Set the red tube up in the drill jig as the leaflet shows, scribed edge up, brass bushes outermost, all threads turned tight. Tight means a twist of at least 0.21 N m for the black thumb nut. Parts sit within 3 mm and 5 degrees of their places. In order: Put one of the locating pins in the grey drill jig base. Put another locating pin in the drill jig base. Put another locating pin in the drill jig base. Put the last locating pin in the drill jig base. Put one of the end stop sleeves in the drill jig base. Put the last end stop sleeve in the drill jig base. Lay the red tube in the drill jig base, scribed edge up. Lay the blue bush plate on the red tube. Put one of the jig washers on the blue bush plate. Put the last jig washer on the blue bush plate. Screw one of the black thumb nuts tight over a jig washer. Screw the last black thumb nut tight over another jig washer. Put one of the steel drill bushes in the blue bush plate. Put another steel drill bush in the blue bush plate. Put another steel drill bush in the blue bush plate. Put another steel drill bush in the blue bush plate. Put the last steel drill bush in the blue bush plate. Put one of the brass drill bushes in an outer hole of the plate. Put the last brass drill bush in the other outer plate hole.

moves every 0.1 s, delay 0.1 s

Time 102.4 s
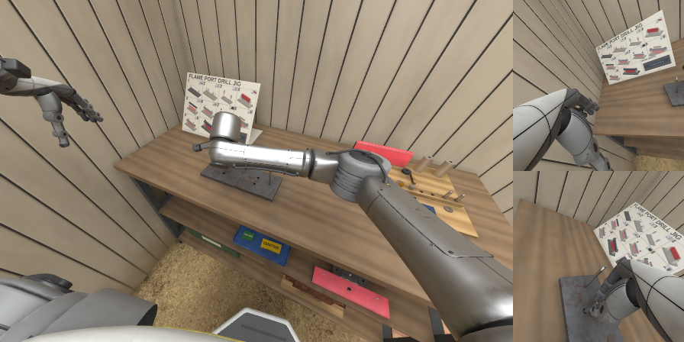C544 R467612379500600500466500594000t517540634i517560636m507549568r489546560e559571321 L386559353500600500511500401104t509510633i525388635m506387635r489387631e351564270

Rt499514495
Rt499514495
Rt499514495
R500500499501500500500t499514495
R500502498503500500500t499514495
R500503498504500500500t499514495
R501503498t499514495
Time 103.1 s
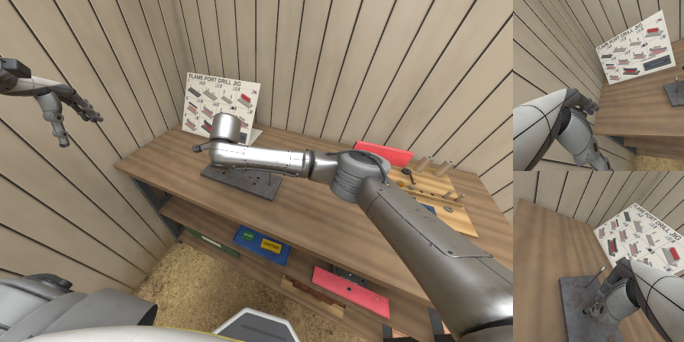C544 R467613379500600503466497594000t517540634i517560636m507549568r489546560e559572321 L386559353500600500511500401104t509510633i525388635m506387635r489387631e351564270

R501503498t499514495
R501503499t499514495i503485494
R501502499t499514495
R501502499t499514495
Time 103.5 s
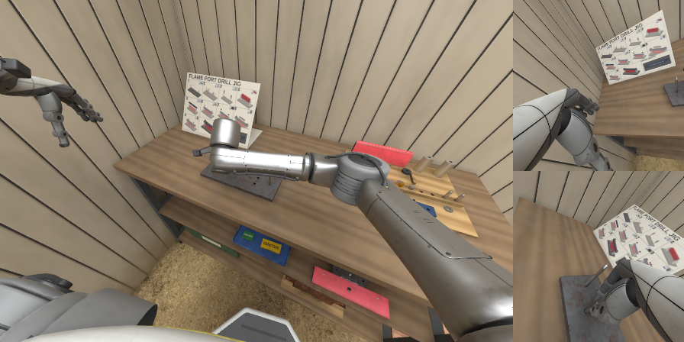C544 R467614379500600504466496594000t517540634i518560635m507549568r489546560e559573320 L386559353500600500511500401104t509510633i525388635m506387635r489387631e351564270

R501502499t499514496i502486495
R501503499t499514496e499499500
R501503498t499514496
R501503498t499514495
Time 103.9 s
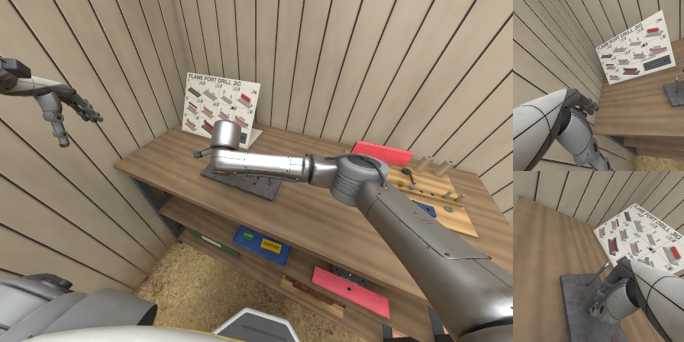C544 R467616379500600504466496594000t517540634i518560636m507549568r489546560e560574320 L386559353500600500511500401104t509510633i525388635m506387635r489387631e350564270

R501503499t499514495
R500501499t499514495
Rt499513495
Rt499513495
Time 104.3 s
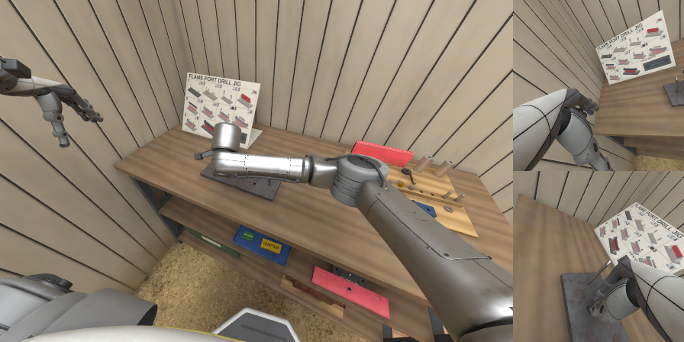C544 R467617379500600504466496594000t517540634i518560636m507549568r489546560e559574320 L386560353500600500511500401104t509510633i525388635m506387635r489387631e350565270

Rt499513495
Rt499508498i500492497
Rt500501500i500499500
R501499499500501501500t500499500i500501500
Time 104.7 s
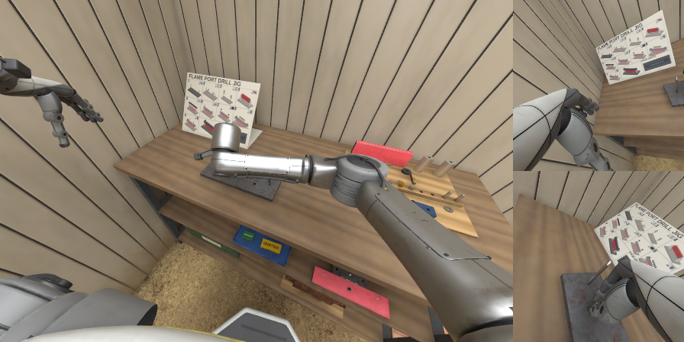C544 R467617379500600504466496594000t517539634i518561636m507549568r489546560e560574320 L386560353500600500511500401104t509510633i525388635m506387635r489387631e351565270

hold
Ri500501500
Rt500499500i500501500
R501498498t499496500i500505500
